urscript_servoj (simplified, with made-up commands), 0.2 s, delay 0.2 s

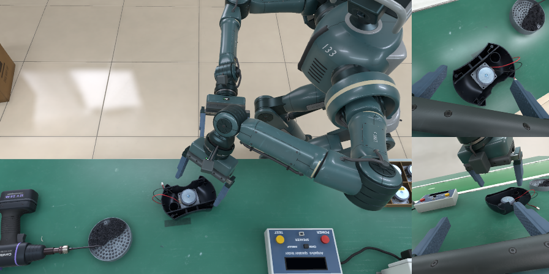R joints 88 3 -95 87 -66 2 -28, 423 278 96, 7 99 -13, 100 -7 5, 110. L joints -38 119 45 104 -98 84 89, 492 429 99, 34 39 -86, 80 -60 4, 110. Torso joints 139. Camera 487 722 837, -2 -51 -86, -100 1 1
right: servoj([1.5372, 0.0455, -1.6636, 1.5225, -1.1512, 0.0359, -0.4970])
right: rq_move(0)
left: servoj([-0.6581, 2.0707, 0.7791, 1.8136, -1.7167, 1.4620, 1.5510])
left: rq_move(0)
set_torso([0.139])

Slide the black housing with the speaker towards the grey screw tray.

right: servoj([1.5360, 0.0450, -1.6623, 1.5215, -1.1518, 0.0367, -0.4984])
left: servoj([-0.5633, 1.9201, 0.7618, 1.9302, -1.7671, 1.4016, 1.2649])
